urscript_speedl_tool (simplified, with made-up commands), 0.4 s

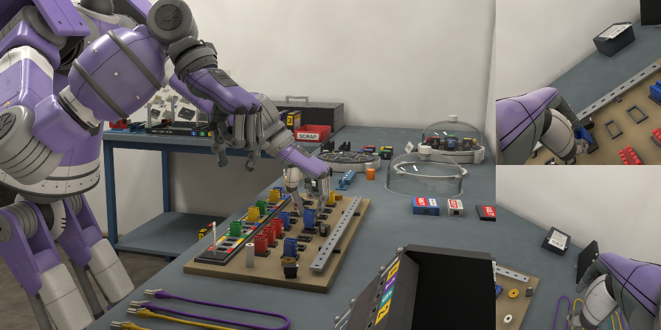R -17 165 805, 0 100 0, 82 0 -57, 19, tips 14 23 124, 15 70 126, 7 44 74, -10 40 66. L 124 325 1068, 5 100 -2, -95 6 32, 6, tips 15 -32 124, 17 -61 125, 7 -44 70, -10 -40 62. Base. Camera 384, 0 21 98, 100 0 0

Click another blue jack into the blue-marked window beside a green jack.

right: speedl(in_tool([0.000, 0.000, 0.000, 0.00, 0.00, 0.00]), a=5)
right: rq_move(205)
right: set_thumb([0.000, 0.000, 0.000])
right: set_index([0.000, 0.000, 0.000])
right: set_middle([0.000, 0.000, 0.000])
right: set_ring([0.000, 0.000, 0.000])
left: speedl(in_tool([-0.084, 0.112, -0.080, 0.00, 0.00, 0.00]), a=5)
left: rq_move(255)
left: set_thumb([0.000, 0.000, 0.000])
left: set_index([0.000, 0.000, 0.000])
left: set_middle([0.000, 0.000, -0.011])
left: set_ring([0.000, -0.003, -0.008])
set_base([0.000, 0.000, 0.000])
